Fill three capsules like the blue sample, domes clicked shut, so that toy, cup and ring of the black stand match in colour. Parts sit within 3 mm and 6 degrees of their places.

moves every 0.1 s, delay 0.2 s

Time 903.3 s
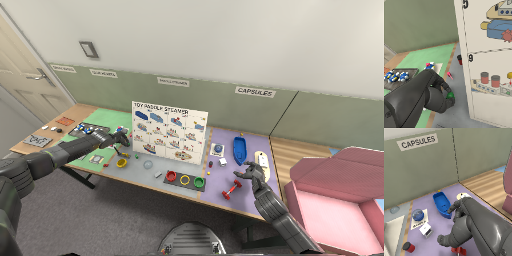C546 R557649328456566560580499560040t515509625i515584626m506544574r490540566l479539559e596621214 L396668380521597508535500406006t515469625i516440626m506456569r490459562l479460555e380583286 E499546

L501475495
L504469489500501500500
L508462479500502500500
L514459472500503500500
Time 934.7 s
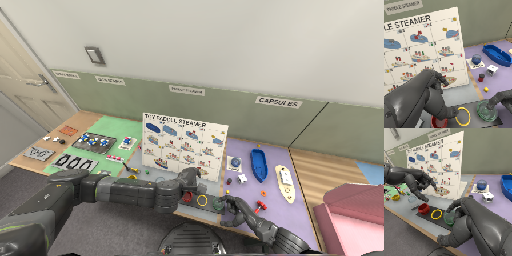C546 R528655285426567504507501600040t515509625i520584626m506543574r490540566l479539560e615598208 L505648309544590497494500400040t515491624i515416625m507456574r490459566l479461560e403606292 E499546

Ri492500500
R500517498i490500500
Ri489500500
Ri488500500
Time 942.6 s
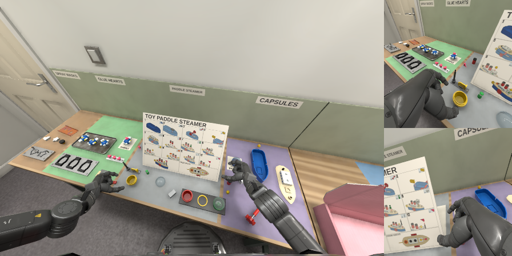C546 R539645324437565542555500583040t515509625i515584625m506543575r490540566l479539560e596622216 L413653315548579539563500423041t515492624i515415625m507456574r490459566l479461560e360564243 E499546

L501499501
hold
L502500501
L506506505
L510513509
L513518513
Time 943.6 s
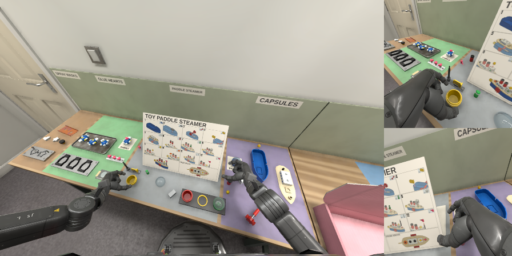C546 R539645324437565542555500583040t515509625i515584625m506543575r490540566l479539560e597621216 L419660319548579539563500423041t515492624i515415625m507456574r490459566l479461560e362574248 E499546

L502507503
hold
hold
hold
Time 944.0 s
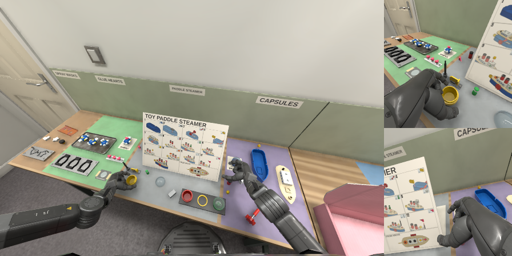C546 R539645324437565542555500583040t515509625i515584625m506543575r490540566l479539560e597621216 L421666321548579539563500423041t515492624i515415625m507456574r490459566l479461560e364579251 E499546

Lt500495500i500506500
hold
Li500506500
Lt500497500i500505500
Lt500497500i500505500
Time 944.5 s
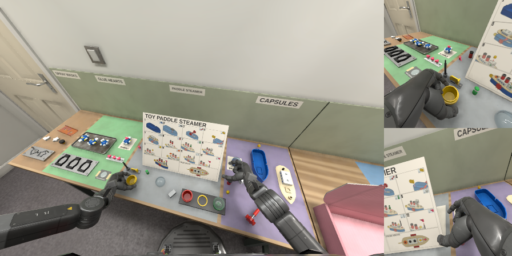C546 R539645324437565542555500583040t515509625i515584625m506543575r490540566l479539560e597621216 L421666321548579539563500423036t515488624i515420625m507456574r490459566l479461560e364579251 E499546

Lt500497500i500504500
Lt500496500i500504500
Lr500500499
Lt501493499i501507499m500500498r500500497l500499498
Lt501489498i502511498m500500497l501500497
L501496501m500500497r500500497l501499497
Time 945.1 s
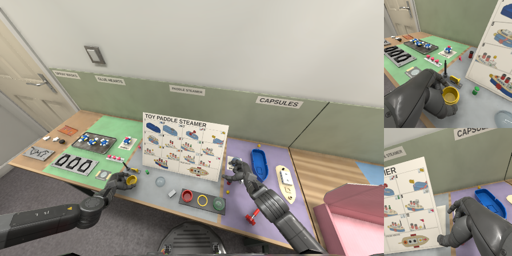C546 R539645324437565542555500583040t515509625i515584625m506543575r490540566l479539560e597621216 L421666321547579539563500423030t515485625i515425625m507456574r490459566l479461560e364579251 E499546

L501490501t501488498i501512498m500500497r500500497l501499498
L503482501500501500500t501488499m500500497r500500497l501500498
L508475500500504500500m500500497r500500497l500500498
L516475498500509500500m500500497r500500497l500500498
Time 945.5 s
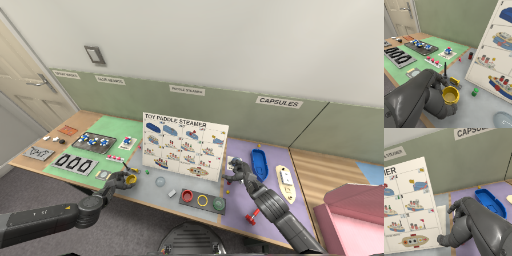C546 R539645324437565542555500583040t515509625i515584625m506543575r490540566l479539560e597621215 L421663321547579539563500423028t515484624i515426625m507456570r490459562l479460556e363578251 E499546

L527482497500514500500
L533490497500517500500m500500497r500499497l500499498
L536493497500519499500
L536493497500519500500m500500497l500499498
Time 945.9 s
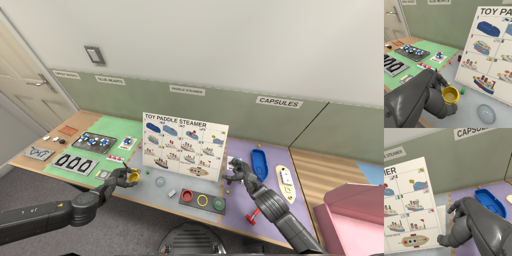C546 R539645324437565542555500583040t515509625i515584625m506543575r490540566l479539560e597621216 L428655320552579533553500415028t515484624i515426625m507456567r490460559l479460554e362573249 E499546

L536494496500519500500m500499498r499499499
L536495496500520500500
L535496496500519500500e505505517
L535497497499519500500r500499499
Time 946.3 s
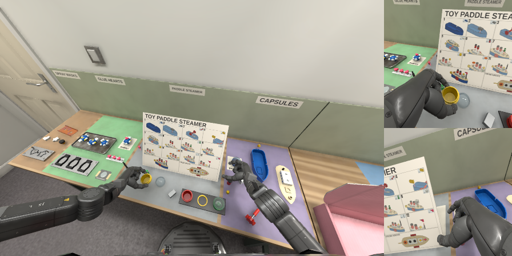C546 R539645324437565542555500583040t515509625i515584625m506543575r490540566l479539560e597621216 L446652316560579515523501403029t515484624i515426625m507455563r490458557l478459551e363576252 E499546

L536497497499519500500
L536497496500519500500
L535498496500518500500
L535498497500519500500
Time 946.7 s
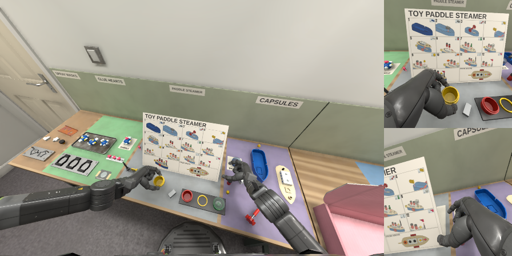C546 R539645324437565542555500583040t515509625i515584625m506543575r490540566l479539560e596621215 L459651314562579499498500400029t515484624i515426625m507455563r490458556l478459551e366579261 E499546

L536498497500519500500
L536499497500518500500e520494542
L536500496500518500500
L536500496499519500500
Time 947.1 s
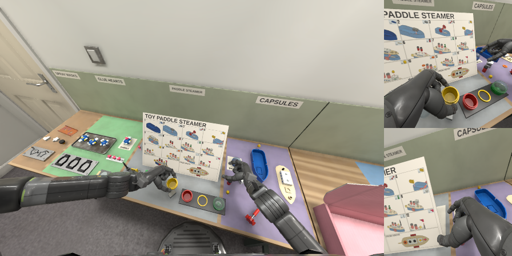C546 R539645324437565542555500583040t515509625i515584625m506543575r490540566l479539560e596621215 L477650311558579480466501406029t515484624i515426625m507455563r490457556l478459551e372580275 E499546

L537501496499519500500
L536501496500518500500
L533502496500517500500
L529502496500515500500
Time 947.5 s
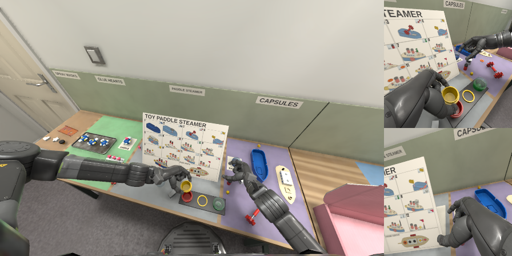C546 R539645324437565542555500583040t515509625i515584625m506543575r490540566l479539560e596621215 L493651308550578464441500419029t515484624i515426625m507455563r490457556l478459551e385576294 E499546

L524501497500512500500
L517500498501509500500
L510500499501506500500
L504500499500503500500
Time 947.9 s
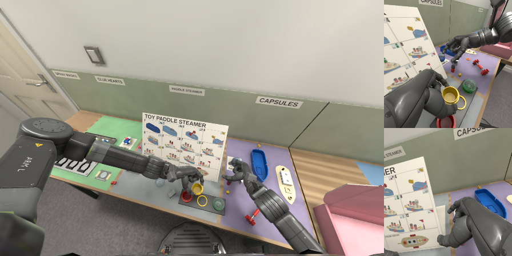C546 R539645324437565542555500583040t515509625i515584625m506543575r490540566l479539560e596621215 L504652306541579454425500433029t515484624i515426625m507455563r490457556l478459551e401570308 E499546

L501499500
hold
hold
hold
hold
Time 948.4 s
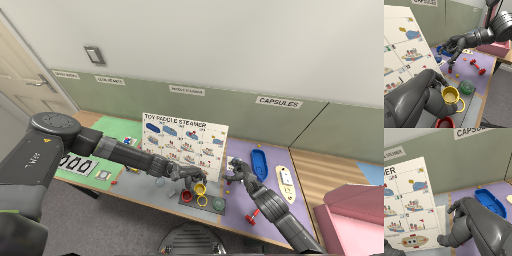C546 R539645324437565542555500583040t515509625i515584625m506543575r490540566l479539560e596621215 L506652305539579453423500436029t515484624i515426625m507455563r490457556l478459551e406568311 E499546

L499500499
L498500499
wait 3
L503506494
L506513487
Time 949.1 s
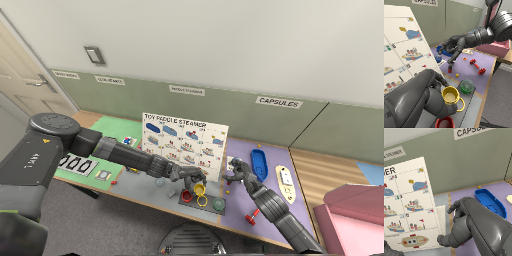C546 R539645324437565542555500583040t515509625i515584625m506543575r490540566l479539560e596621215 L506652305539579453423500436029t515484624i515426625m507455563r490457556l478459551e405569311 E499546

L507518484
L506520486
L504519491
L501516497
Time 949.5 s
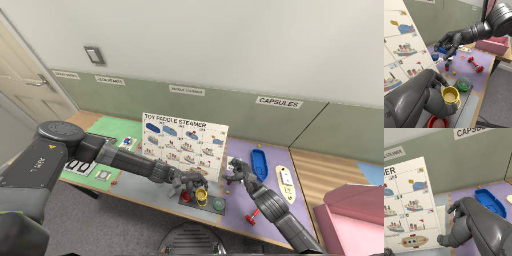C546 R539645324437565542555500583040t515509625i515584625m506543575r490540566l479539560e596621215 L508657301539579453423500436029t515484624i515426625m507455563r490457556l478459551e405576310 E499546

L500511500
L500506500
hold
hold
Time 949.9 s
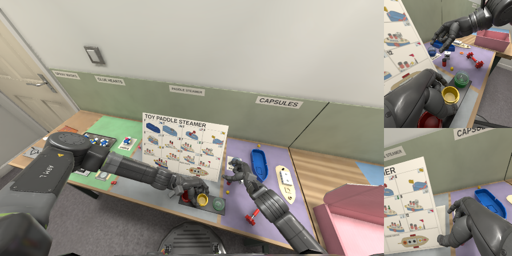C546 R539645324437565542555500583040t515509625i515584625m506543575r490540566l479539560e596621215 L509664298539579453423500436029t515484624i515426625m507455563r490457556l478459551e406583308 E499546

Lt499491499i501509499
Lt500497500i500503500
Lt500501500i500499500
Lt500501500i500499500
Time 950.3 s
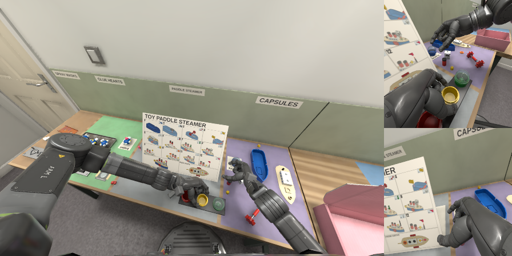C546 R539645324437565542555500583040t515509625i515584625m506543575r490540566l479539560e596621215 L509665298539579453423500436029t515484624i515425625m507455563r490457556l478459551e406584307 E499546

Lt500502500i500498500
Lt500502500i500498500
Lt500505500i500494500m500501502r500501501l500501501
Lt500505500i500493500m500501505r500503503l500501504
Lt500503500m500502507r500502506l500501503
Lm500501507l501501506
Lm500500506r500500503
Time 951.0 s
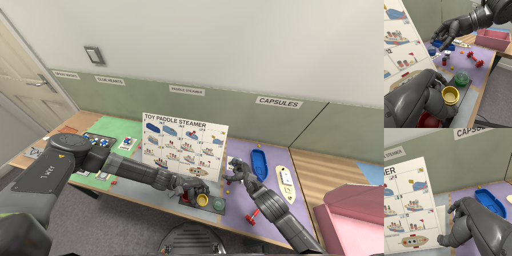C546 R539645324437565542555500583040t515509625i515584625m506543575r490540566l479539560e596621215 L509665298539579453423500436038t515490625i515418625m507456565r490459557l478460553e406584307 E499546

Lr500500502l501501504
L499497501r500500502
L498489502r500500502
L496480503m500500501r500500502
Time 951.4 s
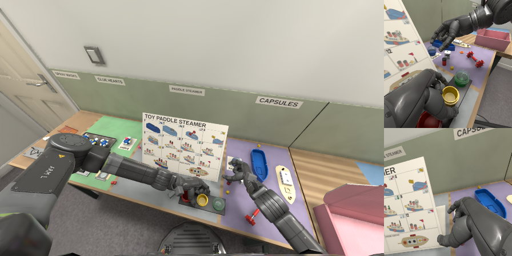C546 R539645324437565542555500583040t515509625i515584625m506543575r490540566l479539560e596621215 L509665298539579453423500436040t515491624i515416625m507457573r490460563l479461558e406584307 E499546

L487474504500497500500r500500502
L476471506500493499500
L464474506499490498500
L455480506499488498500
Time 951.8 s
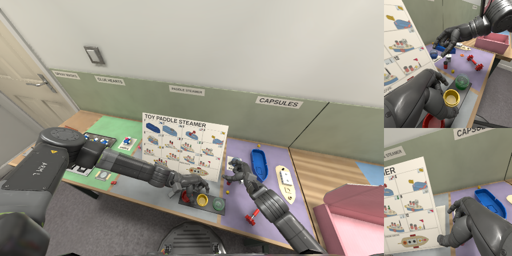C546 R539645324437565542555500583040t515509625i515584625m506543575r490540566l479539560e596621215 L507659299540579453423500436040t515491625i515416625m507457574r490460565l479461559e403578308 E499546

L451486506500486498500
L450490507500485498500
L450494507499485497500
L451497507499486497500
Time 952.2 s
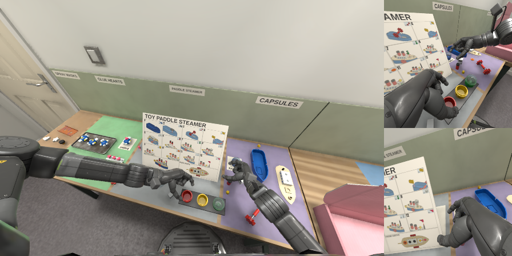C546 R539645324437565542555500583040t515509625i515584625m506543575r490540566l479539560e596621215 L491649302549578460435502424040t515491625i515416625m507457574r490460566l479461559e382573293 E499546

L456502506500487498500
L463505506500489499500
L471506505500491499500
L481504504500494499500
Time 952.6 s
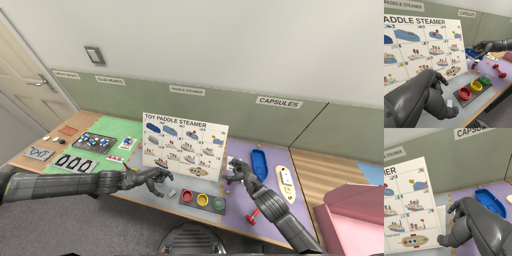C546 R539645324437565542555500583040t515509625i515584625m506543575r490540566l479539560e596621215 L470646306559576472453504412040t515491625i515416625m507457574r490460566l479461559e368571272 E499546

L490502502
L497500502
hold
hold
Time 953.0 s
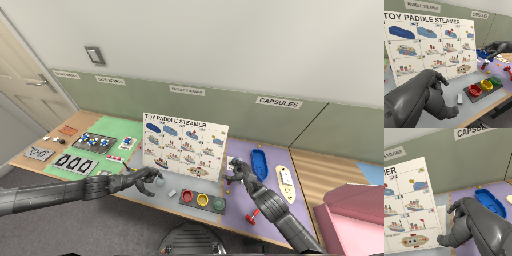C546 R539645324437565542555500583040t515509625i515584625m506543575r490540566l479539560e597621216 L459649308563575479464504407040t515491625i515416625m507457574r490460566l479461559e364571263 E499546

hold
hold
L502500501
L503500501
hold
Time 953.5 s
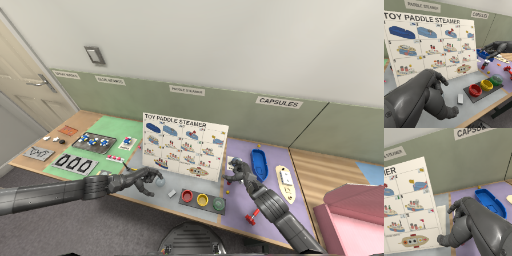C546 R539645324437565542555500583040t515509625i515584625m506543575r490540566l479539560e596621215 L459649308563575479464504407040t515491625i515416625m507457574r490460566l479461559e364571263 E499546

L501499501
hold
hold
L489500502499497500500t500495500i500506500
L476501504499495501500t500489500i500512500
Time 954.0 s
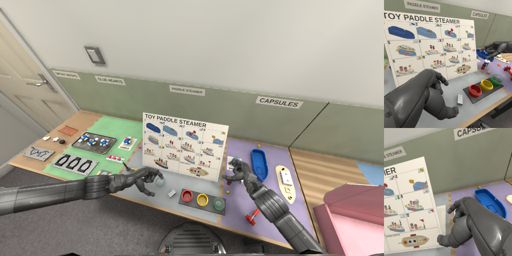C546 R539645324437565542555500583040t515509625i515584625m506543575r490540566l479539560e596621215 L459649308563575479464504407040t515491625i515416625m507457574r490460566l479461559e365571263 E499546

L464502506500493502500t500489500i500512500
L457502507500492502500t500490500i500512500
L451502508499491502500t500491500i500505500
L448502509499490503500t500492500i500505500
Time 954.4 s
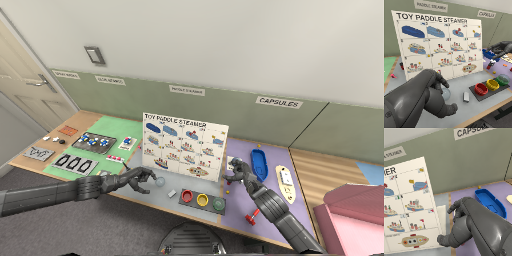C546 R539645324437565542555500583040t515509625i515584625m506543575r490540566l479539560e596621215 L452649309563575482469503405029t515484625i515424625m507457574r490460566l479461559e362568258 E499546

L447503508499489503500t500498499i501504499
L447503508499489503500t500495498i501510498m500500497r500499498l500499498
L447503509499490503500t500499500i500501500m499500500r500499500l500500501
L447503509499490502500t500495500i500502500m499500500r500500499l500500499
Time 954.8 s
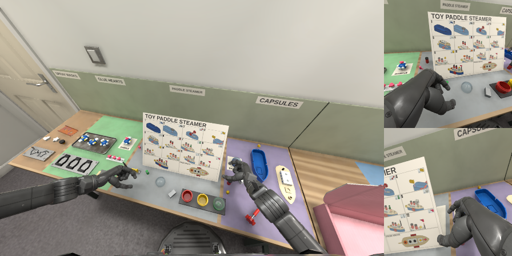C546 R539645324437565542555500583040t515509625i515584625m506543575r490540566l479539560e597621215 L427650314562578492485502401013t515473624i515434625m507457574r490460566l479461559e360561249 E499546

L449503508499490502500t501492499i501504499m500500498r500500498l500500498
L453503508500492503500t500501500i500498500m500500501r500500501l500500501
L461504507500495502500i499496501
L471505505500497501500t499505501l500500502
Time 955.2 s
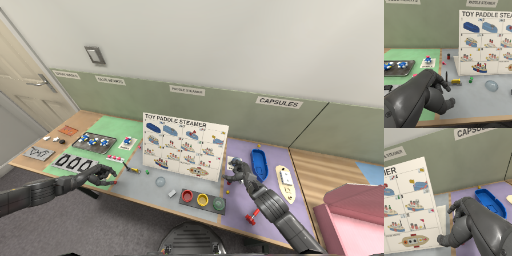C546 R540645324437565542555500583040t515509625i515584625m506543575r490540566l479539560e597621216 L404652318561580501501500400006t516468624i516438624m506457573r490460564l479461558e360560242 E499546

L481504504
L490502503
L496500502
hold
